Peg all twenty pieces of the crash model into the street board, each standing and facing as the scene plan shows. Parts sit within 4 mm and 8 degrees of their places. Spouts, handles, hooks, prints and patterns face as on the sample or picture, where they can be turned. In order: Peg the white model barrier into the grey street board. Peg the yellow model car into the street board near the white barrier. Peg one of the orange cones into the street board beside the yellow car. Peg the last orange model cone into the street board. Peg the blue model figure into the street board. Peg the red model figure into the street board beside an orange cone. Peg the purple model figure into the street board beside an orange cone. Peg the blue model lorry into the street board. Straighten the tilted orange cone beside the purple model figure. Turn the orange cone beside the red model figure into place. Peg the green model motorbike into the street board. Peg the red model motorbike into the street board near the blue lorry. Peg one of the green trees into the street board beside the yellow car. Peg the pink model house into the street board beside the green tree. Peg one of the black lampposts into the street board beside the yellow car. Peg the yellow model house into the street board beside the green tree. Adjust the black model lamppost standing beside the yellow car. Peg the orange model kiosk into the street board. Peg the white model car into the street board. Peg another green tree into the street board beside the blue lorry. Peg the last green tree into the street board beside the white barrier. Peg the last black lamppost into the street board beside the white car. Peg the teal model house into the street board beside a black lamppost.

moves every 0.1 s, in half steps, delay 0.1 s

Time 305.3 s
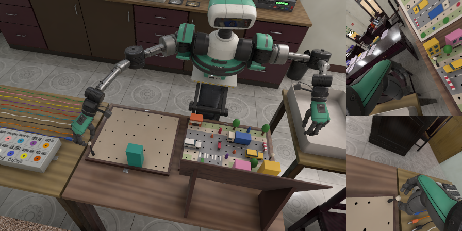C547 R412711405502600504438505422027t515526624i524568625m506568625r490540566l479539559e454663503 L657691420500600500499500600025t515473624i524433625m507433625r490460566l478461560e696660517

hold
R502508500
R502520500500502500500
R502544500
R502568500e504520498
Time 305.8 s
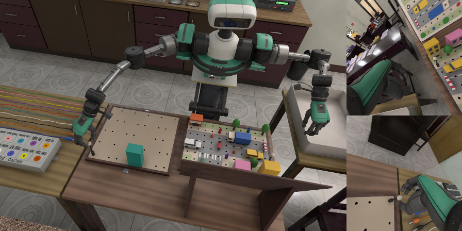C547 R412713405502600504437505422027t515526624i524568625m506568625r490540566l479539559e454664503 L657691420500600500499500600025t515473624i524433625m507433625r490460566l478461560e696660517

R500586500e508526494
R500586500t500503500i500497500m500497500
R500570500t500506500i500495500m500495500
R500544500i500495500m500495500
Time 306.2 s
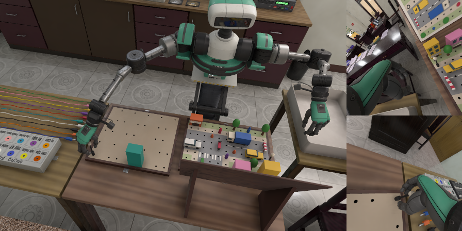C547 R412730405503600504437505423025t515527624i524566625m506566626r490540566l479539559e456669501 L657691420500600500499500600025t515473624i524433625m507433625r490460566l478461560e697660517

R500520500t500505500i500495500m500494500
R500506500t500504500i500495500m500495500
Rt500504500i500495500m500494500
Rt500504500i500495500m500494500
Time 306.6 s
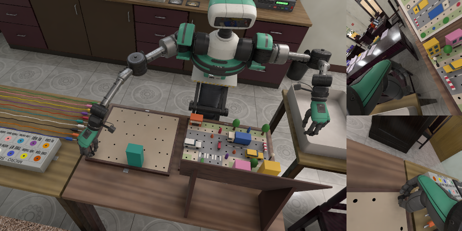C547 R412734405502600504437505423012t515533624i524560625m506560626r490540566l479539559e457672500 L657690420500600500499500600025t515473624i524433625m507433625r490460566l478461560e697660517

Rt500501500i500495500m500497500
Rt500500499i500495500m500500499
Rt500500499i500494500
Rt500509498i499498499m500495498r500500499
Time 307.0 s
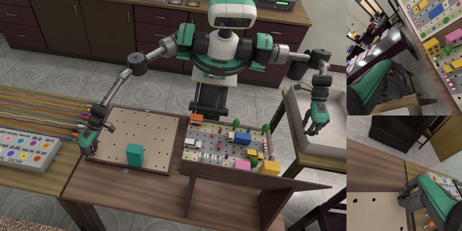C547 R412734405502600504437505423009t515533625i524556626m506557626r490540566l479539559e457672500 L657691420500600500499500600025t515473624i524433625m507433625r490460566l478461560e697660517

R500498502t501514497i498497498m500493498r500500497l500500497
R500494502l501500497
R500488500t501513496i499495497m499493497r500500497
R500476500r500500497l501501498
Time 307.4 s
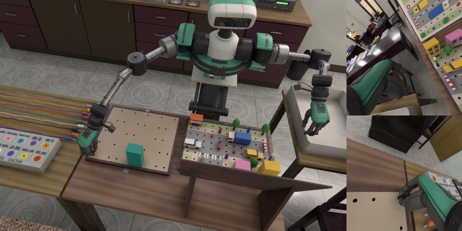C547 R412734405502600504437505423006t516535625i524556626m507557626r490540564l479539557e457672501 L657691420500600500499500600025t515473624i524433625m507433625r490460566l478461560e697660517

R500466500r500500497l500500498
R502450500r500500497l500500498
R504436500t500511497m500492497r500500497l500500498
R512414500
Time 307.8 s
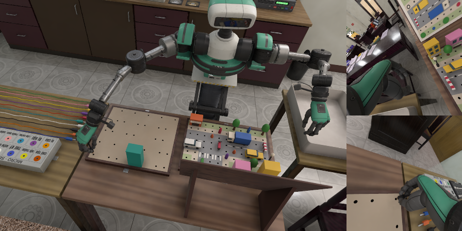C547 R412726405502600504437505423005t516536624i524555625m506557626r490540560l479540555e456669502 L657691420500600500499500600025t515473624i524433625m507433625r490460566l478461560e697660517

R520400502500504500500r500501497l500501498
R536396504500508500500e486458520
R552404505500510500500t500512496m500492496l500501498e488460520
R572424507500512500500t500514495i498494498m500491495r499501499e490470520
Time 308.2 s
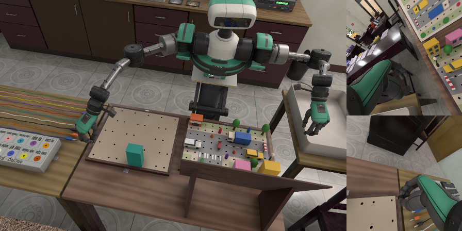C547 R417706405502600503434504425006t516535625i524555625m506557626r491541557l479541552e453662505 L657691420500600500499500600025t515473624i524433625m507433625r490460566l478461560e697660517

R590444507500516500500t500515494i498493498l500501499e492480518
R604468509498518500500t500516494m499490495r499501499
R608494509500518500500r500502499
R610508507500518500500
